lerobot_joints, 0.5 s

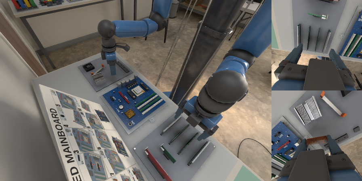R joints 1 0 104 0 -104 23, 436 -224 79, 0 0 -100, -41 -91 0, 69. L joints 8 -3 116 0 -113 -8, 399 262 126, 0 0 -100, 0 -100 0, 94. Torso joints 786. Base. Camera 675 271 556, -40 -47 -78, -78 62 3
{"right_j1.pos": 1.2, "right_j2.pos": 0.3, "right_j3.pos": 103.7, "right_j4.pos": -0.2, "right_j5.pos": -104.0, "right_j6.pos": 23.1, "right_grip.pos": 73, "left_j1.pos": 8.2, "left_j2.pos": -3.4, "left_j3.pos": 116.3, "left_j4.pos": 0.0, "left_j5.pos": -112.9, "left_j6.pos": -8.2, "left_grip.pos": 100, "t1.pos": 786.3, "forward.pos": 0.0, "left.pos": 0.0, "turn_left.pos": 0.0}

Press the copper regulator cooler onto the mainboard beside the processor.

{"right_j1.pos": -5.2, "right_j2.pos": -1.8, "right_j3.pos": 105.9, "right_j4.pos": 0.1, "right_j5.pos": -104.4, "right_j6.pos": 51.6, "right_grip.pos": 62, "left_j1.pos": 8.2, "left_j2.pos": -3.4, "left_j3.pos": 116.3, "left_j4.pos": 0.0, "left_j5.pos": -112.9, "left_j6.pos": -8.2, "left_grip.pos": 100, "t1.pos": 786.3, "forward.pos": -0.1, "left.pos": 0.0, "turn_left.pos": 0.0}
